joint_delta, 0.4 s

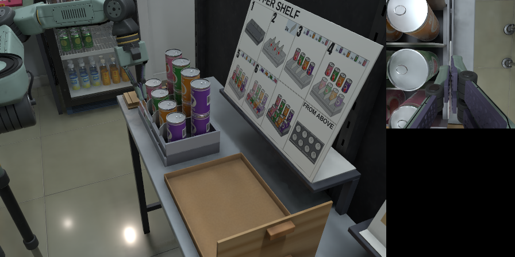R joints -94 99 72 125 60 85 56, 565 111 137, 7 -30 -95, -100 -1 -7, 1. Torso joints 618. Base. Camera 385 -776 655, 29 75 -59, 93 -37 -1

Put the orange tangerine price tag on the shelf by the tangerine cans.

R547501545576547410407499 B500500500
